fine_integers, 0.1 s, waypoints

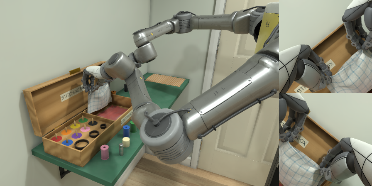R 738 -46 159, 41 4 -91, 91 9 41, 0, tips 18 47 133, 25 63 136, 7 61 135, -11 55 131. L 752 88 161, 39 -13 -91, -87 29 -41, 0, tips 18 -45 133, 25 -58 136, 7 -58 134, -11 -53 132. Base. Camera 296 808 498, 29 -87 -39, -95 -32 3
73804,-4611,15937,18988,20942,4469,0,1814,4740,13283,2470,6275,13592,667,6087,13510,-1098,5517,13139,75238,8760,16094,-16722,23110,-4943,0,1769,-4480,13311,2475,-5814,13565,651,-5778,13450,-1119,-5250,13154,0,0,0

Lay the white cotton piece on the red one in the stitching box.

73926,-4609,13789,18986,20940,4473,0,1913,6234,12679,2294,5002,13119,606,5558,13294,-1100,5605,13142,75317,8724,13921,-16715,23117,-4954,0,1871,-6040,12699,2250,-4674,13130,629,-5333,13237,-1120,-5246,13155,21,37,-4
